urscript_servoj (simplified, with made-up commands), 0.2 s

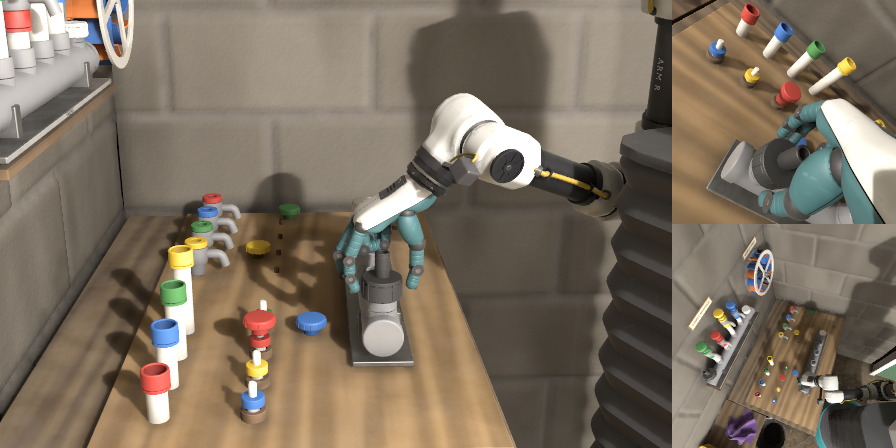R joints -13 7 125 -9 -79 26, 354 -292 119, -1 0 -100, 92 -39 -1, 60, tips 15 9 124, 24 84 125, 6 85 126, -10 41 61, -22 40 55. Torso joints 447. Base. Camera 831 610 552, -39 -86 -33, -91 42 0
servoj([-0.2299, 0.1184, 2.1904, -0.1619, -1.3804, 0.4463])
rq_move(96)
set_thumb([0.015, 0.009, 0.124])
set_index([0.024, 0.084, 0.125])
set_middle([0.006, 0.085, 0.126])
set_ring([-0.010, 0.041, 0.061])
set_little([-0.022, 0.040, 0.055])
set_torso([0.447])
set_base([0.000, 0.000, 0.0000])

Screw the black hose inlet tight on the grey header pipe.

servoj([-0.2337, 0.1301, 2.1933, -0.1438, -1.3758, 0.4383])
rq_move(97)
set_middle([0.006, 0.084, 0.125])
set_ring([-0.010, 0.039, 0.065])
set_little([-0.021, 0.039, 0.059])
set_base([0.000, 0.000, -0.0001])
